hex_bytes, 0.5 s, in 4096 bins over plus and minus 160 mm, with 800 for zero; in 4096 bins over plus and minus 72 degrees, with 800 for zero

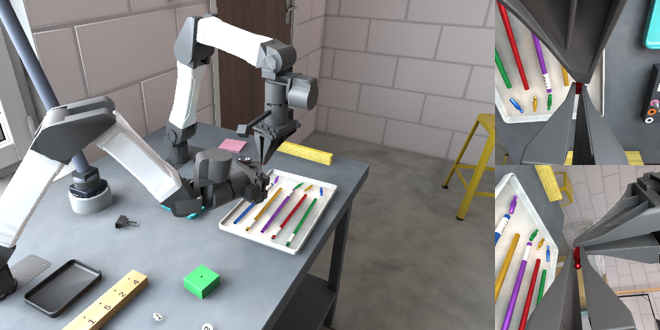R 20 464 826, 71 11 70, 11 -99 4, 7. L 39 458 842, 1 100 2, -71 -1 71, 6. Camera 581, 0 49 87, 100 0 0

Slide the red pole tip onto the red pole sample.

800800800800800800FFF8128057F47FF80780FAF2
